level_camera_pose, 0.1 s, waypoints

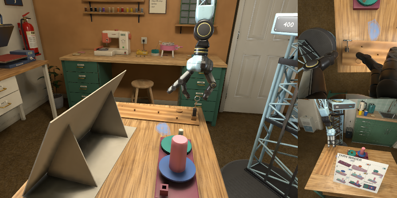R 224 326 794, -4 97 -22, -98 0 18, 53, tips 0 -39 176, 30 122 159, 0 37 178, -30 123 158. Camera 463, 1 40 91, 100 -2 0
R556582449496597478402500518053t500500500i500500500m500500500r500500500

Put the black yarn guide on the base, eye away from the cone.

R556588448497598479402500518052i500503497r500501499
